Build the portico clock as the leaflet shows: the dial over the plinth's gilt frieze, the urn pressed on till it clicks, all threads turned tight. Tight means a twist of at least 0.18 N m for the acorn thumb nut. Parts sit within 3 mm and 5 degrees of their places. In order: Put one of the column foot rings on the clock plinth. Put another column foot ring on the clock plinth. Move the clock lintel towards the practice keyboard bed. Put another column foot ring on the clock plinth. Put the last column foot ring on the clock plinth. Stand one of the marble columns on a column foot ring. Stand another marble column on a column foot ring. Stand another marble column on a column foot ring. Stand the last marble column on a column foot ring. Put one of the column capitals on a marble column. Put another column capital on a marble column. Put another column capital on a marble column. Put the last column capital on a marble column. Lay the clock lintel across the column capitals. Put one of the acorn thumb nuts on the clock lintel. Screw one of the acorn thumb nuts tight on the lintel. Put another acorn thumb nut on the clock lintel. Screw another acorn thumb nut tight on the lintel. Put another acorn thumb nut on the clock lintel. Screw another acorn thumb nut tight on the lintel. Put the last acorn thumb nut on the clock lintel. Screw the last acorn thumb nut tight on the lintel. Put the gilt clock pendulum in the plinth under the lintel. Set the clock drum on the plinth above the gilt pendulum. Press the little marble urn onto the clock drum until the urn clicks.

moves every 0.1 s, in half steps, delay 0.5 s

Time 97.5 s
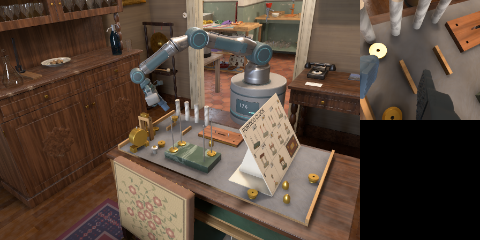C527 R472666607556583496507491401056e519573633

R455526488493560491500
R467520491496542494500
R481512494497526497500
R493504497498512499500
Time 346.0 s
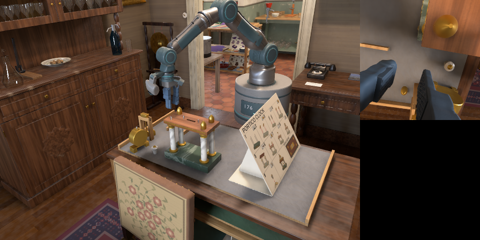C527 R479644565497600499445497417034e553537611

R472552540497422512500
R474552546497426512500
R473554549496430514500
R470554552495436517500
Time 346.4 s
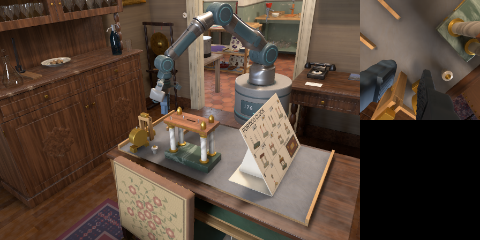C527 R472656572493600494500494400034e548541614

R470554552495442517500
R471548544496454516500
R472542536495466513500
R479528524495478511500
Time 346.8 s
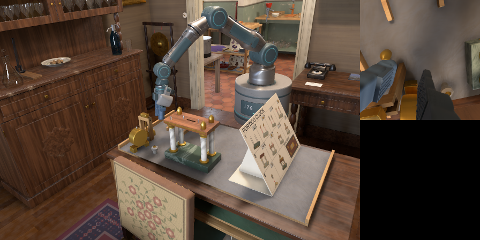C527 R465667581489598486552494415034e542545619

R486516514497486507500
R496506505
hold
R502496501
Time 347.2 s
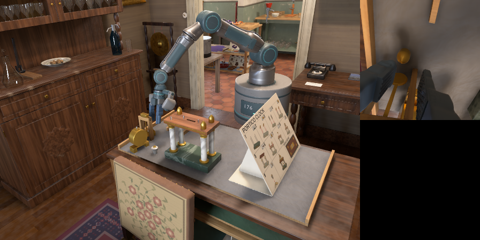C527 R459678590485596478578498437034e536551626

hold
hold
hold
R503502499
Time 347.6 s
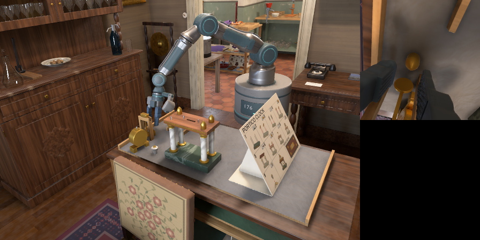C527 R456681592484596476582499442034e534554627

R501506498
R498516495
R497522492
R497528492
R495530491499500502500
R497530492
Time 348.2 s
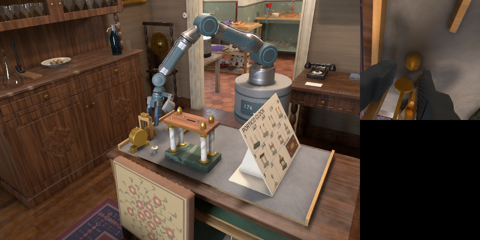C527 R456682592484596476581499442034e533554627

R499528493
R498522495
R499520497
R500512500
